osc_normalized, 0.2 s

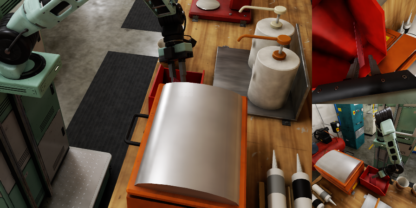R 704 -3 115, 26 -64 -73, 83 -24 50, 27. Camera 806 -917 862, -14 72 -68, 98 20 1

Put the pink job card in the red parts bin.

[-0.043, 0.014, 0.077, 0.000, 0.000, 0.000, 0.51]
